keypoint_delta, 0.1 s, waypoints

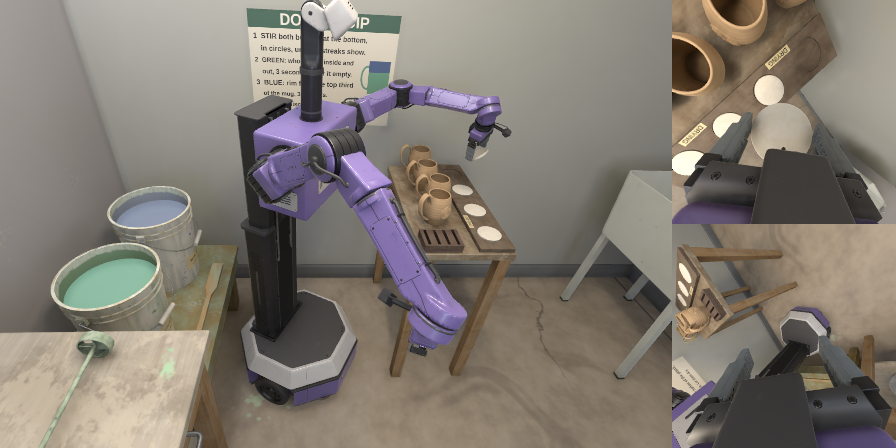R 218 648 515, 13 82 55, -28 57 -78, 94. L 596 627 1374, 14 94 32, 69 -33 65, 86. Base. Camera 1629, 3 60 80, 100 -5 0

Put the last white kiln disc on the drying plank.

R500500500500500500500499500 L532507570484499507470482552 B500500501
